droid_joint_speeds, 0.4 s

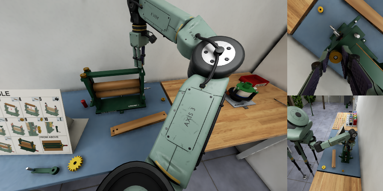R joints 53 124 -83 72 -59 106 163, 752 -92 272, 0 0 -100, -69 72 0, 27. Torso joints 599. Base. Camera 238 -15 514, 72 -13 -68, -18 -98 0

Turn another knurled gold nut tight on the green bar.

[-0.04, -0.16, 0.20, 0.00, -0.20, 0.14, -1.61, 0.70, 0.000, 0.000, 0.000, 0.000]
